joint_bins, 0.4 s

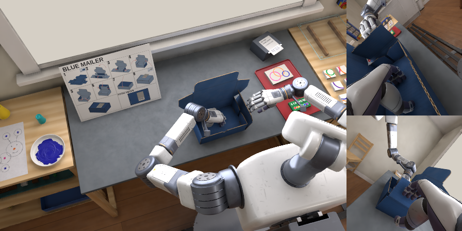R joints 29 49 -48 83 134 -65 -98, 459 -163 96, -2 60 -80, -3 80 60, 56, tips 15 11 124, 21 82 125, 4 83 125, -12 84 122, -27 86 109. L joints 34 29 -58 94 67 -60 -41, 458 35 17, 0 0 -100, -9 100 0, 58, tips 16 -10 124, 21 -83 125, 4 -83 125, -12 -83 121, -26 -82 111. Torso joints 753. Base. Camera -97 369 1349, 44 -11 -89, -24 -97 0

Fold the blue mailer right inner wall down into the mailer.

135 123 114 142 116 149 144 153 128 128 128 129 129 128 128 128 128 128 128 128 128 128 128 129 127 128 127 129 126 127 152 127 128 128 128 128 128 128 128 128 128 128 128 128 128 128 128 128 128 128
